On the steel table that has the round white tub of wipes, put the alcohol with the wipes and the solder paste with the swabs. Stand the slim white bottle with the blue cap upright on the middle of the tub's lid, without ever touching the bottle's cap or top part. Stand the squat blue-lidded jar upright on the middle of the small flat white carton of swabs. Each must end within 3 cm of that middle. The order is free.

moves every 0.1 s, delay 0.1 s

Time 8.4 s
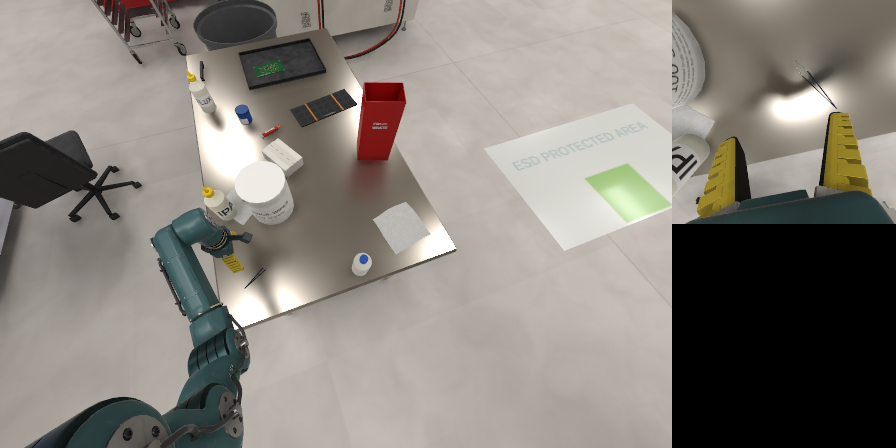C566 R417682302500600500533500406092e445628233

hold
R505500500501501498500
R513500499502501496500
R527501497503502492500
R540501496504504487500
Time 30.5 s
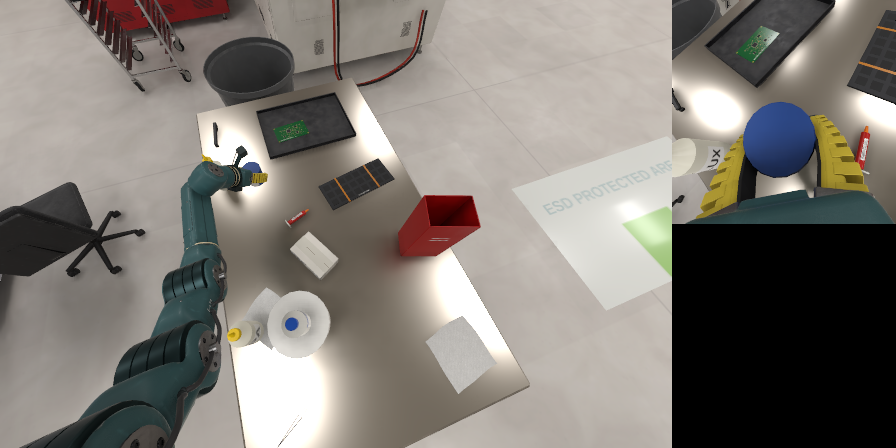C566 R428669371519577561595500470059e434614264

R522503475500508500500
R530505466500513500500
R534507461500515500500
R535507461500516499500
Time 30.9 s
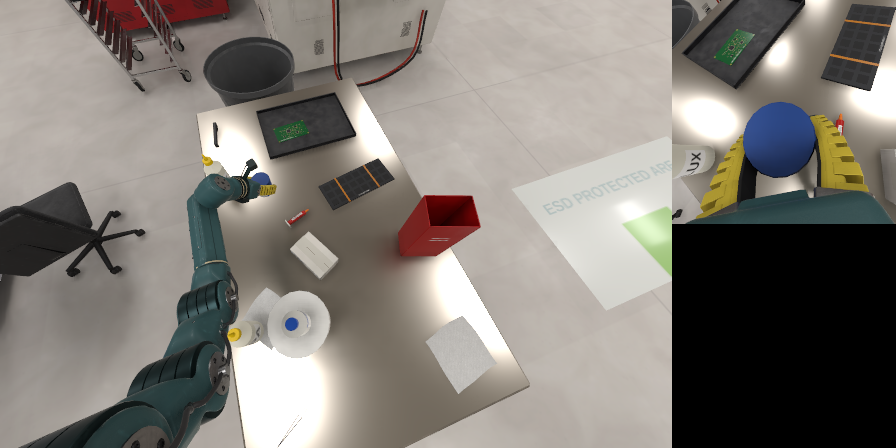C566 R440672357528577557589501455059e440622252

R535507461500516499500
R535507461500515499500
R535509461500515500500
R535510461500514500500
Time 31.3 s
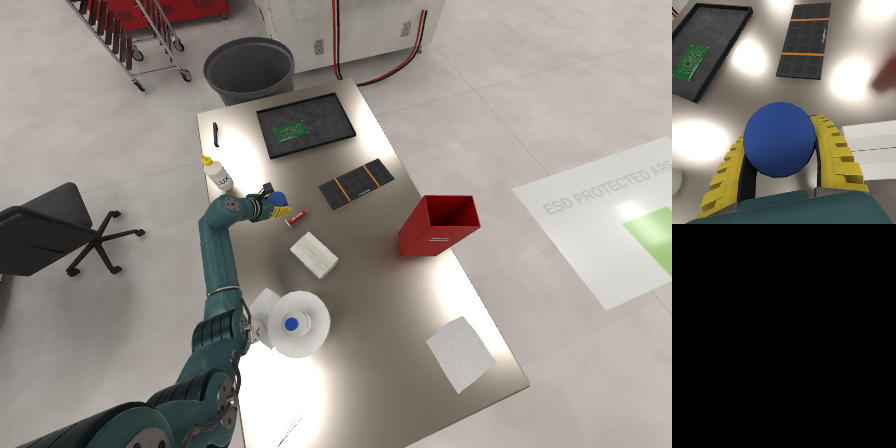C566 R455676340540577549577501436059e446627239

R535510461500513499500
R534511460500513499500
R533512461500513499500
R533514461499512500500
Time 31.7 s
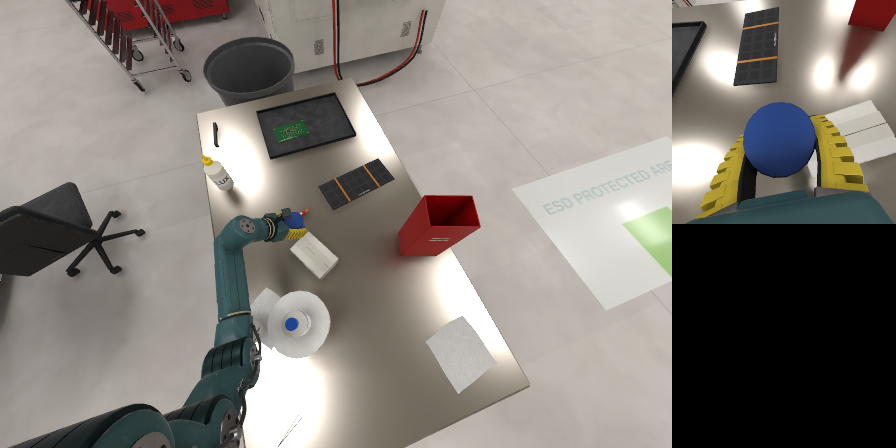C566 R470681323549577541563500423059e451630227

R532517462499512500500
R529520465500511499500
R520522476500507499500
R510522488500504500500
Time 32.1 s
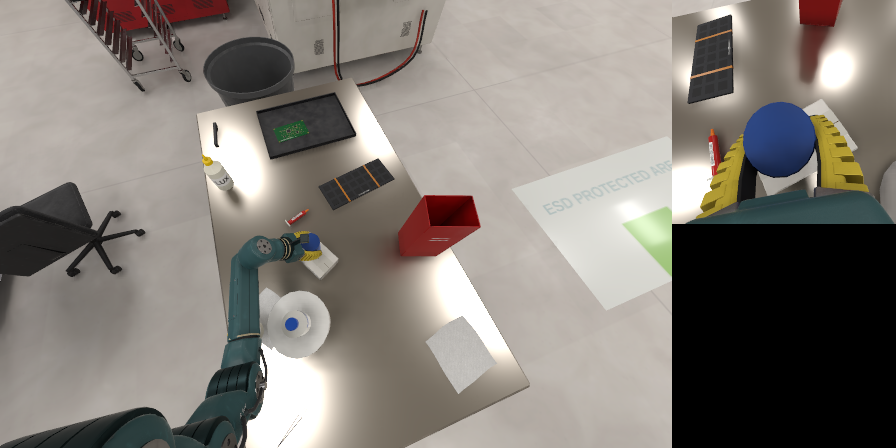C566 R482690308555577532551500414059e454631218

R502517498
R500513500
R499508499
R500503500
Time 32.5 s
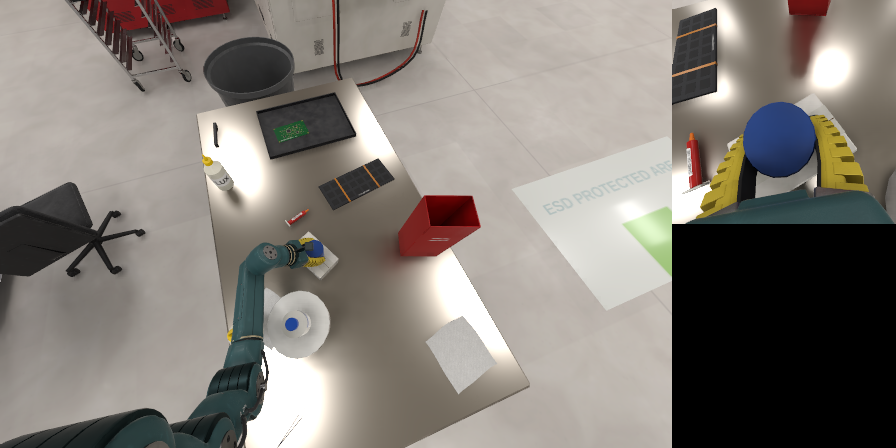C566 R483696308555577532550500413059e454631219

hold
hold
hold
R500501500500500500518
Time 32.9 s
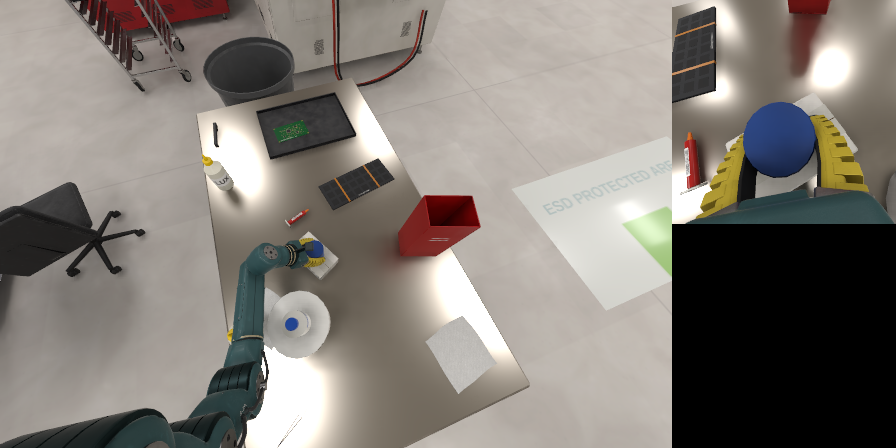C566 R483696308555577532550500413059e454631219

hold
hold
hold
R499500499500500500513
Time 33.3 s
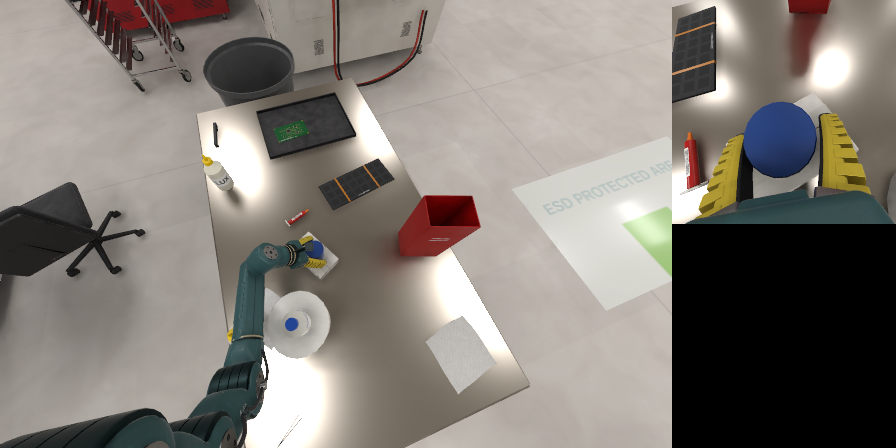C566 R483697308555577532550500413078e454631219

R496495498
R493488496
R487479492
R481471488
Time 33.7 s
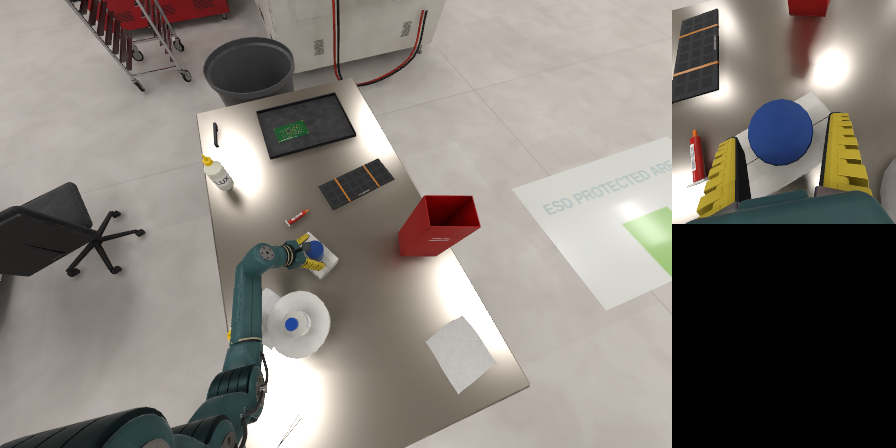C566 R480691306555577532550500413092e455631216

R477466487
R478465488
R482471490
R487480492
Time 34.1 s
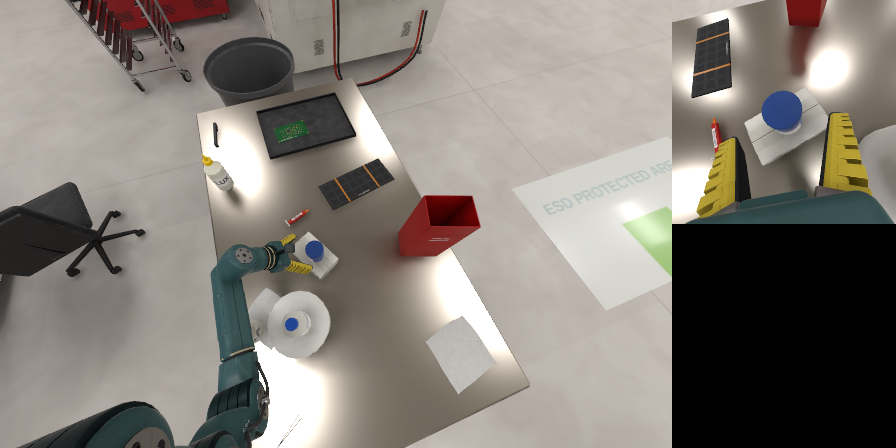C566 R471677301555577532550500414092e457629211

R493490496
hold
hold
R500500500
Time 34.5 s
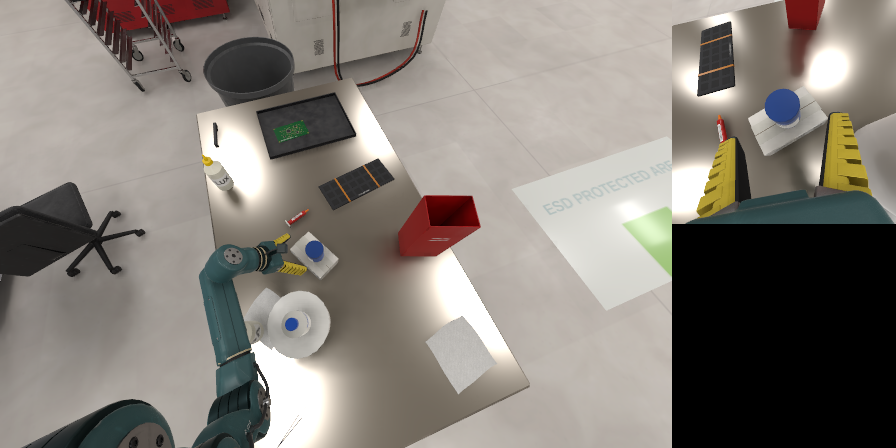C566 R469675300555577532550500413092e458629211

hold
hold
hold
hold
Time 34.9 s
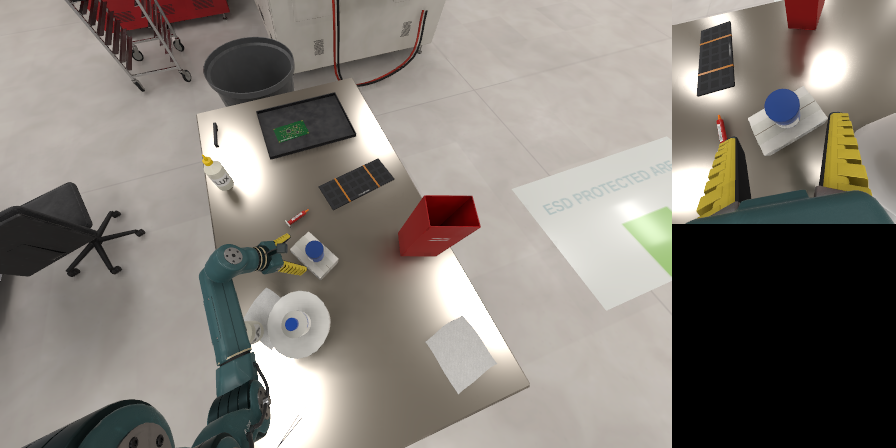C566 R469675300555577532550500413092e458629211

hold
hold
hold
hold
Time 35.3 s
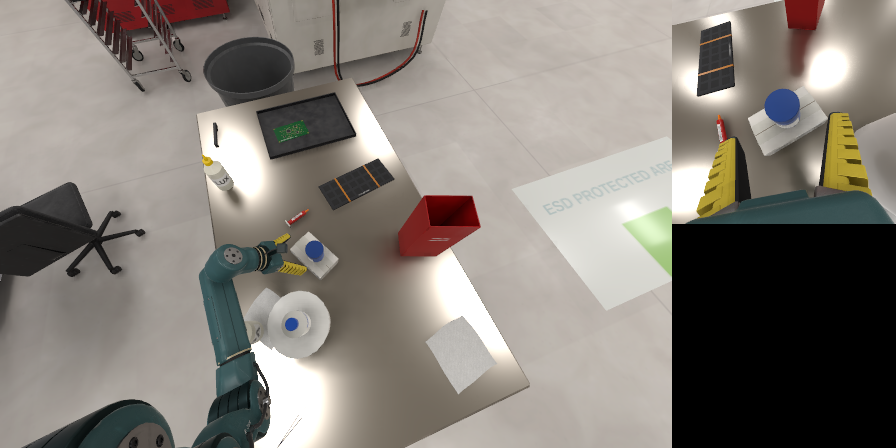C566 R469675300555577532550500413092e458629211

done
